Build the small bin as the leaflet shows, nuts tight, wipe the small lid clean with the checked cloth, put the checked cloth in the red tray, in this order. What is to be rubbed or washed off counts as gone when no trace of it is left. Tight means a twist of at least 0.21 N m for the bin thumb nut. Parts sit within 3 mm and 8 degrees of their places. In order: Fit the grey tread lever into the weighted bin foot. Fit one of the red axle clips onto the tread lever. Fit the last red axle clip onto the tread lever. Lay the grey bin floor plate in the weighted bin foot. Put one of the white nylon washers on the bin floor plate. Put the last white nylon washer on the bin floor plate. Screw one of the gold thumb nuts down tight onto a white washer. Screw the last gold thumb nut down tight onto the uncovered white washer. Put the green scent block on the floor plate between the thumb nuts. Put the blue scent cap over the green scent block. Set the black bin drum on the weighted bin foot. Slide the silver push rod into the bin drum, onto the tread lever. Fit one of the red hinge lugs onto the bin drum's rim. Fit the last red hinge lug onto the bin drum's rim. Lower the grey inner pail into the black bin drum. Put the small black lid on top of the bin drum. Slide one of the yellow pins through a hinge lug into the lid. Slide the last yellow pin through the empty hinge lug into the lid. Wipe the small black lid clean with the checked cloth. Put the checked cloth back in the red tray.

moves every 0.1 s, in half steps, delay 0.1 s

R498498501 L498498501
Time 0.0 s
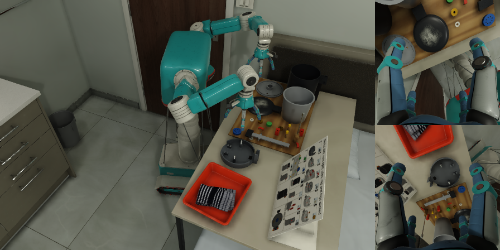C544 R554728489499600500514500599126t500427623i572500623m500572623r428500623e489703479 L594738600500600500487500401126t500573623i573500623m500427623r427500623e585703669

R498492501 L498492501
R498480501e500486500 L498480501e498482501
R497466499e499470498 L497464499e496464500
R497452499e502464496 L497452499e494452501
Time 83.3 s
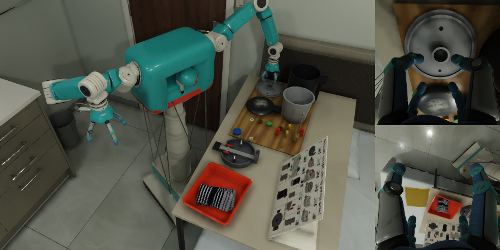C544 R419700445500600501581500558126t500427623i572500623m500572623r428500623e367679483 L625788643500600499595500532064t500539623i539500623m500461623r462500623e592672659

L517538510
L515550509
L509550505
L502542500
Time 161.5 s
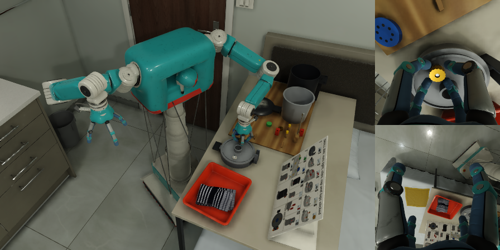C544 R419700445500600501581500558126t500427623i572500623m500572623r428500623e367679483 L565796519500600500600500497035t500524623i524500624m500476624r476500623e600733581

L498498500500398500500t500495500i495500500m500505500r504500501
L500498500500436500500t500494500i494500500m500506500r505500501
L500500502t500494500i494500500m500506500r505500500
L500500502500496500500t500494499i494500499m500506499r507500499
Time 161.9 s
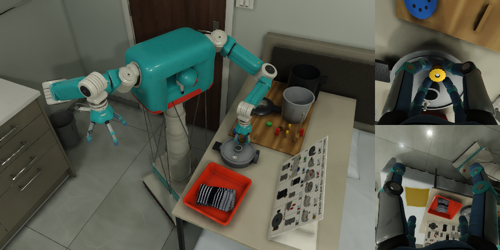C544 R419700445500600501581500558126t500427623i572500623m500572623r428500623e367679483 L564796519501600500580500560028t500520624i521500624m500479624r478500624e598738582

Lt500499499i498500499m500501499r507500499
Lt500496498i495500498m500505498r505500498
Lt500490496i486500494m500514494r513500494
L500498502500508500500t500487494i481500491m500519491r517500491
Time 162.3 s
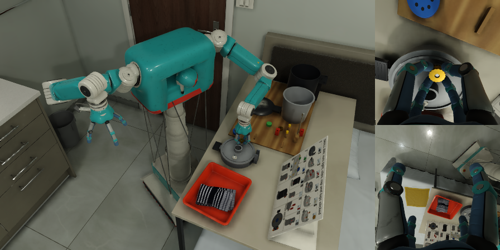C544 R419700445500600501581500558126t500427623i572500623m500572623r428500623e367679483 L564797519501600500579500562024t500518623i519500624m500481623r482500624e598738583

L498498502500546500500i482500491
L498498500500588500500e509472489
L500496500500606500500
L500496502500608500500
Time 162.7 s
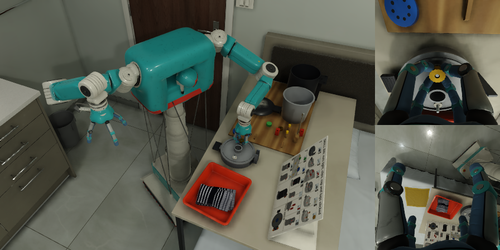C544 R419700445500600501581500558126t500427623i572500623m500572623r428500623e367679483 L564797519500600500597500522022t500517623i517500623m500482623r482500623e599735582

L498498502500610500500
L498498502500610498500m500518491r518500491
L498496502500610500500r517500491
L498496502500610500500t500487494i481500490m500519490r519500490
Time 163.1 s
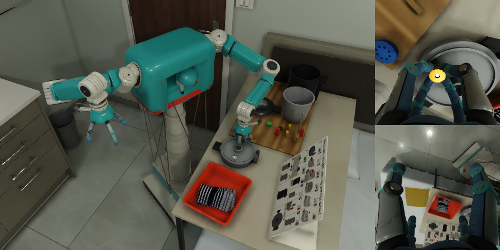C544 R419700445500600501581500558126t500427623i572500623m500572623r428500623e367679483 L564797519501600500583499445022t500517623i517500623m500482623r482500623e601730580

L498496502500612500500t500485492i479500488m500521488r521500488
L500496502500610500500t500484491i477500487m500523487r523500486
L500496502500610500500
L500496504500610500500
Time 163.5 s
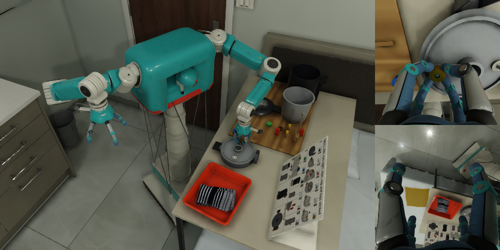C544 R419700445500600501581500558126t500427623i572500623m500572623r428500623e367679483 L564797519501600500516500401021t500517623i517500623m500482623r483500623e601725578

L500496504500610500500r522500487
L500496504500610500500
L500496504500610500500
L500496504500610500500
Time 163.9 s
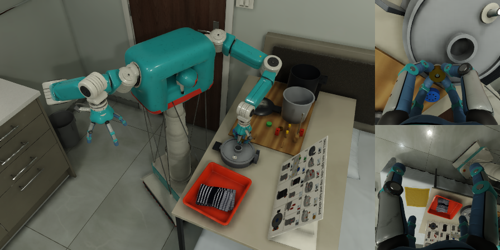C544 R419700445500600501581500558126t500427623i572500623m500572623r428500623e368679483 L564797519501600500438501421021t500517623i517500623m500482623r483500623e602722576

L500496504500610500500e501478494
L500496502500610500500
L500496502500610500500
L500496502500610500500
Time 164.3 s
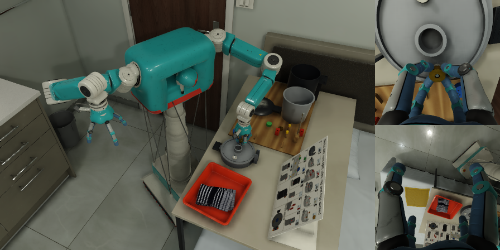C544 R419700445500600501581500558126t500427623i572500623m500572623r428500623e367679483 L564797519500600500400501492021t500517623i517500623m500482623r483500623e602718575

L502496502500610500500
L500496502500610500500
L500496502500610500500
L500496502500610500500
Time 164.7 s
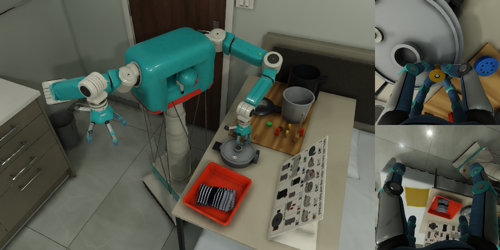C544 R419700445500600501581500558126t500427623i572500623m500572623r428500623e367679483 L564797519500600500426500567021t500517623i517500623m500482623r483500623e601715574

L500496502500610500500
L500496502500610500500
L500496502500610500500
L500496502500602500500t500488494i482500491m500518491r517500491
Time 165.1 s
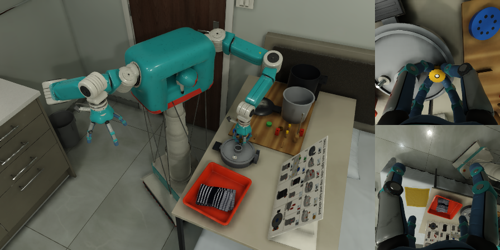C544 R419700445500600501581500558126t500427623i572500623m500572623r428500623e367679483 L564797519500600500499500600021t500517623i517500623m500482623r483500623e601712572

L500496502500566500500t500496498i494500497m500506497r506500497
Lt500501500i501500500m500499500r499500500
Lt500502500i502500500m500498500r498500500
Lt500503500i503500500m500497500r497500500
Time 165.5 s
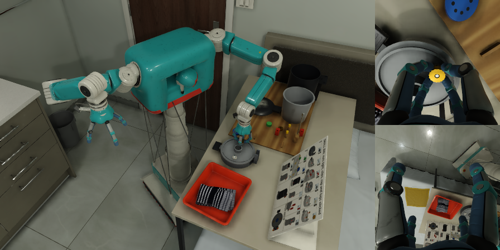C544 R419700445500600501581500558126t500427623i572500623m500572623r428500623e367679483 L564797519500600501538499593024t500518623i519500624m500480623r481500623e601711572

Lt500504500i504500500m500497500r496500500
Lt500504500i504500500m500496500
Lt500503500m500498500
hold
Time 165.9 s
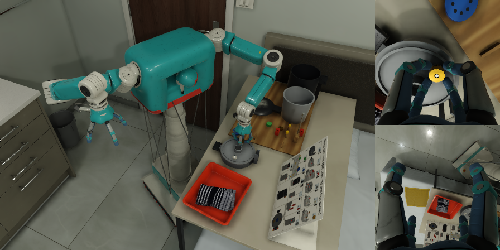C544 R419700445500600501581500558126t500427623i572500623m500572623r428500623e367679483 L564797519500600501537499593032t500522623i523500623m500477623r477500623e601711572

hold
L500496500500494500500
L500496500500454500500e500500500
L498498502500414500500
L498498502500394498500
